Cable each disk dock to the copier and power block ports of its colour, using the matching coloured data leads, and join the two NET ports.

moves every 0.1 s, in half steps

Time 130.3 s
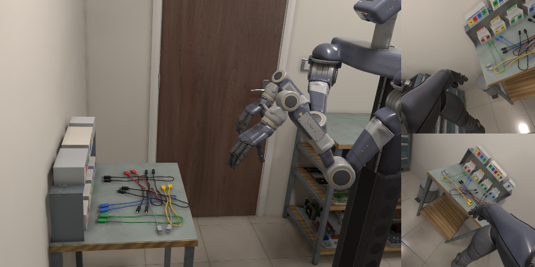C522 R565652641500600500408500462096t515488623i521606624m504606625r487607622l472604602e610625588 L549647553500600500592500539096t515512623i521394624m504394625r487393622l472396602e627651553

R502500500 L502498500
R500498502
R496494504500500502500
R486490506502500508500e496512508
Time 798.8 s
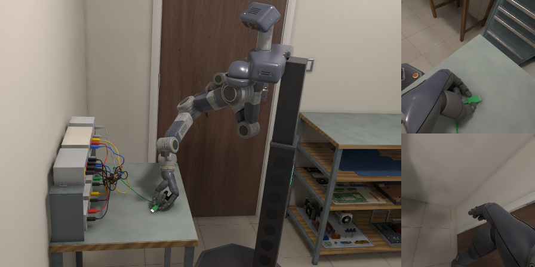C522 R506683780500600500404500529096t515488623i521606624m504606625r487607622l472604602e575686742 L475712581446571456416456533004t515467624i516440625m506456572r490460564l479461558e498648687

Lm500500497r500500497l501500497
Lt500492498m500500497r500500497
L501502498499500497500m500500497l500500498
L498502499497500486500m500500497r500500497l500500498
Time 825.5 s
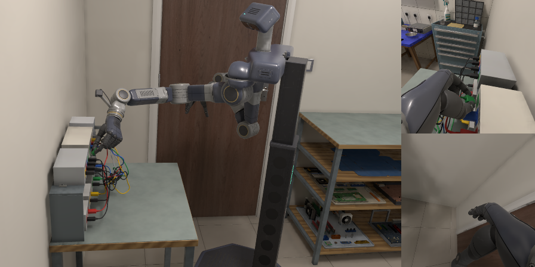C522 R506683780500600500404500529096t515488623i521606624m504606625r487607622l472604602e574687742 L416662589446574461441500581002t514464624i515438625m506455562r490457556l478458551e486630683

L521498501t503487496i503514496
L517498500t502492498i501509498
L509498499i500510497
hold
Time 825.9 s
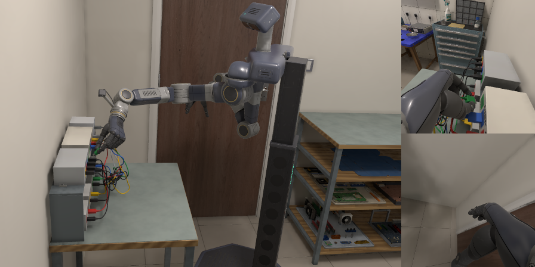C522 R507683780500600500404500529096t515488623i521606624m504606625r487607622l472604602e574687742 L418662590446574461441500581004t514465624i515438626m506455562r490457556l478458551e487630685

hold
hold
L509488499501512498500
L515476499501522496500
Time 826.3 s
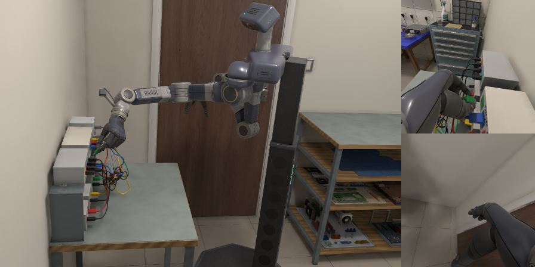C522 R506683780500600500404500529096t515488623i521606624m504606625r487607622l472604602e574687742 L419660590444575465446500584004t514465625i515438626m506455562r490457556l478458551e488629686

L513464500501526498500
L509456499501526498500i501509497
L503452499501526498500m500501501
L495454496501524498500i501508498r500500501l501500501
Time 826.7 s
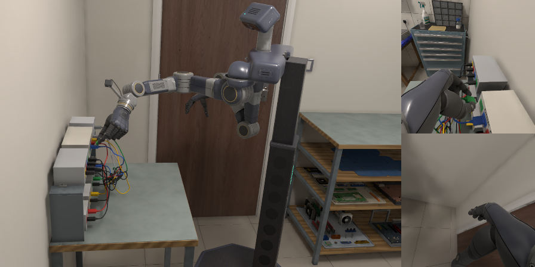C522 R507683780500600500404500529096t515488623i521606624m504606625r487607622l472604602e574687742 L419651590439576477464500593004t514465625i515438625m506455563r490457556l478458551e489618690

L482464496501514498500
L470474495
L462488494
L460502494
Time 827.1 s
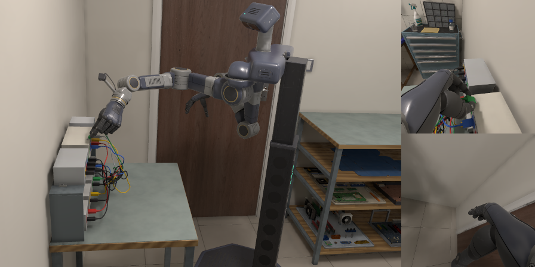C522 R506683780500600500404500529096t515488623i521606624m504606625r487607622l472604602e574687742 L412647589439577479468500595003t514465625i515437626m507456563r490457557l478458552e485614686

L468508495
L479506494
L491502497
hold
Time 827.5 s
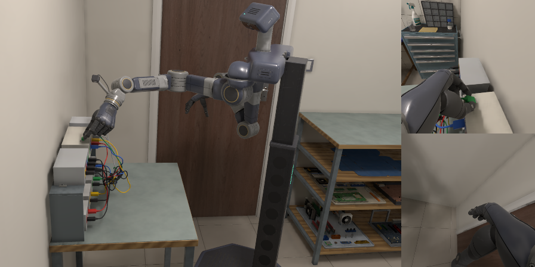C522 R506683780500600500404500529096t515488623i521606624m504606625r487607622l472604602e574687742 L407648588439577479468500595003t514465625i515437626m507456563r490457557l478458552e483616683

hold
L504504501t501493498
L504508501t501494498i501507498m500500501r500501500
L506508500t501495498m500500502r500501501l500501501
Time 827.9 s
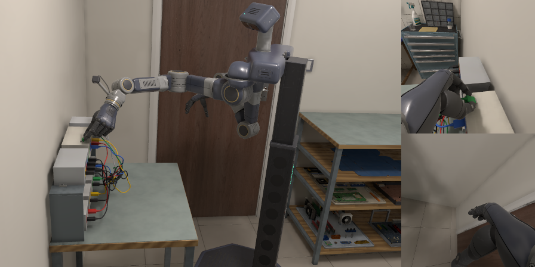C522 R506683780500600500404500529096t515488623i521606624m504606625r487607622l472604602e574687742 L408649588439576479468500595003t514465624i515437626m507456564r490457557l478458552e483616683

L510508502i501506498m500500503r500501502l500501502
L510508502m500500503r500501502
L508506501t500494499i501505499r500501502l501500502
L506506500m500500502
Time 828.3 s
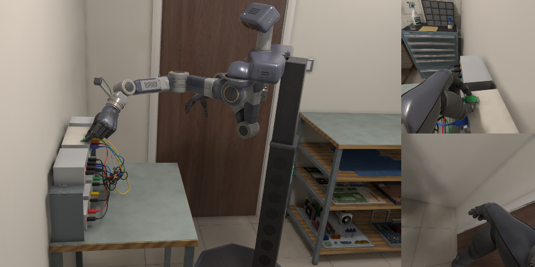C522 R506683780500600500404500529096t515488623i521606624m504606625r487607622l472604602e574687742 L409651589439576479468500595004t515466624i515437625m507456566r490458559l478459554e484617684

L506506500
L504504500
hold
hold
Lt500491497i501510497
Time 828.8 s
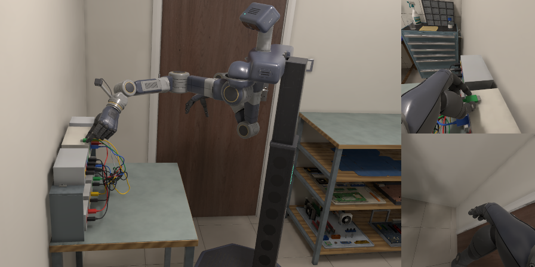C522 R507683780500600500404500529096t515488623i521606624m504606625r487607622l472604602e574687742 L410651589439576479468500595003t515465625i516437626m507456568r490459560l479459554e484617684

L503500499t500486495i502516495m500500499l500500499
L509492499t501480492i503521492m500500498r500499498l500500498
L517486500t502478491i504523491m500500497
L527486501500502500500t502485495i503516495m500500497r500499497l500499498
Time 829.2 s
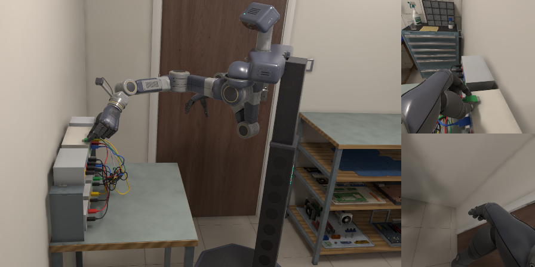C522 R506683780500600500404500529096t515488623i521606624m504606625r487607622l472604602e574687742 L411651589439577479468500595002t514464624i515438625m507456566r490458559l478459553e485616685

L539492504t501490497i502511496
L544500503m500499498r500499498l500499499e518502521
L539508504
L525520501500502500500
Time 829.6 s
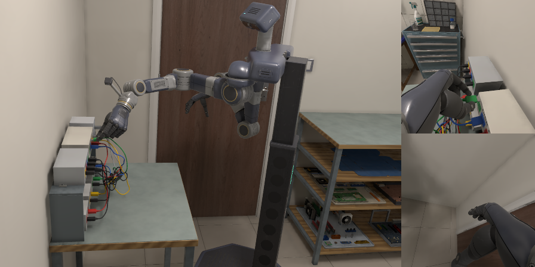C522 R507683780500600500404500529096t515488623i521606624m504606625r487607622l472604602e575686742 L419650590439577480469500595003t514465624i516438625m507455563r490457556l478458551e488615690

L513534500
L504540500
L501538498
L495530496
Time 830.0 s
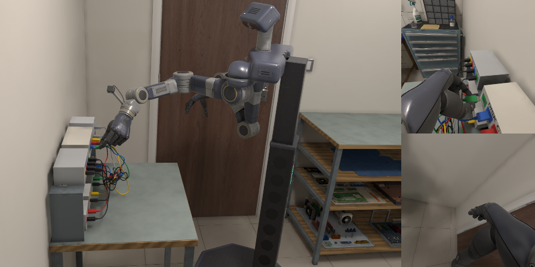C522 R506683780500600500404500529096t515488623i521606624m504606625r487607622l472604602e575686742 L421659590439577480470500595003t514465624i516438625m507455563r490457556l478458551e489619690

L492520497500502500500
L496510499
hold
hold
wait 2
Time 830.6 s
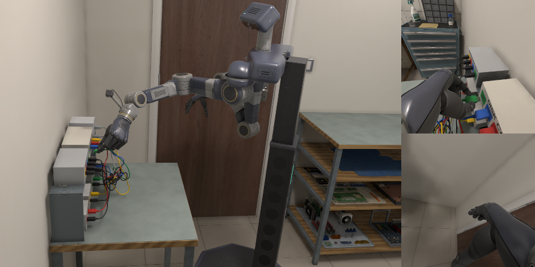C522 R506683780500600500404500529096t515488623i521606624m504606625r487607622l472604602e575686742 L419661590439577481470500596003t514465624i516438625m507455563r490457556l478458551e488620689

L503498499497500509500
L502498501496500518500
L502498501495500519500
L502500501494500517500t502489497i501511497
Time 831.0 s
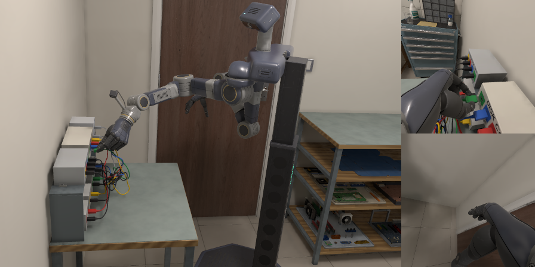C522 R506683780500600500404500529096t515488623i521606624m504606625r487607622l472604602e575686742 L419661590431569479470500596003t514465624i516438625m507455563r490457556l478458551e490623691

L504500500497500509500
L502498501
hold
hold
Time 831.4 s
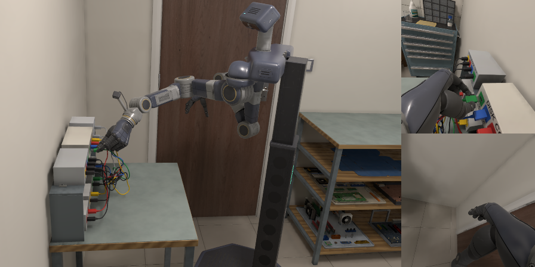C522 R506683780500600500404500529096t515488623i521606624m504606625r487607622l472604602e575686742 L419661590429566478470500596003t514465624i515437625m507455563r490457556l478458551e491624692

L501500498
L496500499
L494498498
L496498499
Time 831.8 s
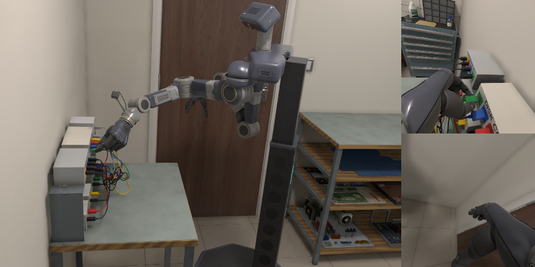C522 R506683780500600500404500529096t515488623i521606624m504606625r487607622l472604602e575686742 L418661590429566478470500596003t514465624i515437625m507455563r490457556l478458551e491624691

L498500499
L496500499
hold
Lt503487496i502514496
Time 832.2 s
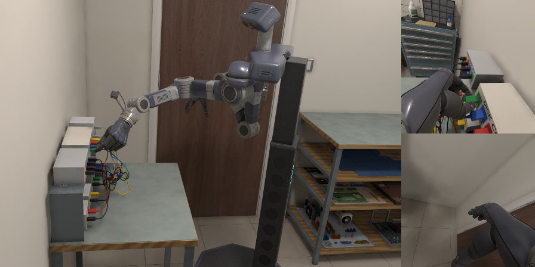C522 R507683780500600500404500529096t515488623i521606624m504606625r487607622l472604602e575686742 L417661590429566478470500596003t514464624i515437625m507455563r490457556l478458551e491625691

Lt503485495i502516495
Lt503483494i503518494
Lt504478491i504523491
L498500499t504473488i505528488
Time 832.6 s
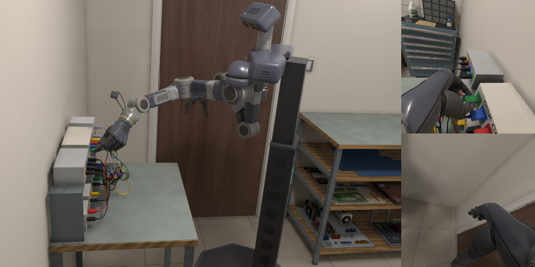C522 R507683780500600500404500529096t515488623i521606624m504606625r487607622l472604602e575686742 L417661590429566478470500596002t514464624i515438625m507455563r490457556l478458551e491625691

L496502499t505473488
L494502500
L491502501i504529487
L489502500
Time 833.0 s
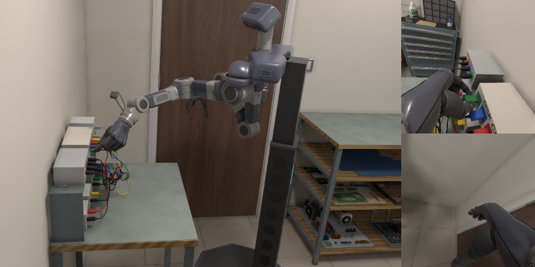C522 R507683780500600500404500529096t515488623i521606624m504606625r487607622l472604602e575686742 L417661590429567477470501595001t514463624i517437626m507455563r490457556l478458551e491625690

L489502500
hold
L489502500
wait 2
L489502500
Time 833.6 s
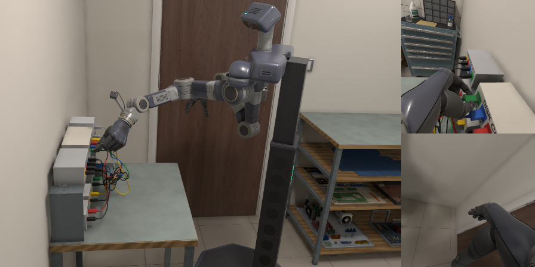C522 R507683780500600500404500529096t515488623i521606624m504606625r487607622l472604602e575686742 L417661590429567477470501595001t514463624i517437626m507455563r490457556l478458551e491626690

L489504500
L487506501t506474488
hold
L489502502
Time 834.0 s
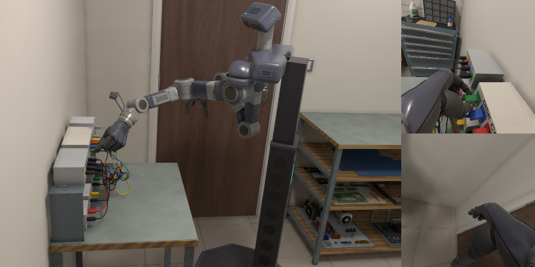C522 R507683780500600500404500529096t515488623i521606624m504606625r487607622l472604602e574686742 L416662590429566477470500595001t514462623i517437626m507455563r490457556l478458551e490626690

L489500502
L489498500
L489496500
L489500500
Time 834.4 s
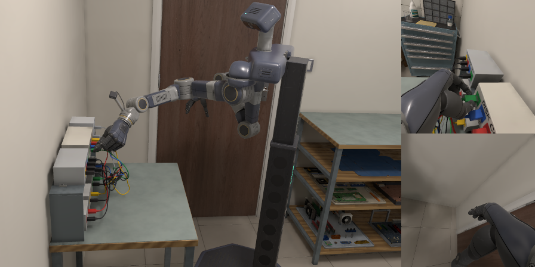C522 R507683780500600500404500529096t515488623i521606624m504606625r487607622l472604602e575686742 L416661590429567477470500595001t514462623i517437626m507455563r490457556l478458551e490626690

L489502502t507474488
L489504502
hold
hold
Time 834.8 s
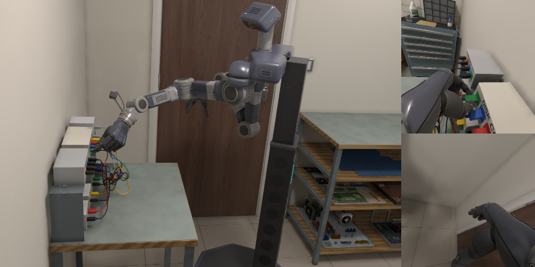C522 R507683780500600500404500529096t515488623i521606624m504606625r487607622l472604602e574686742 L416661590429567477470500595001t514462623i517437626m507455563r490457556l478458551e490626690

Lt508470485i506535482
Lt508467483i506538480
Lt509466482i507538479
L487504501i508537480
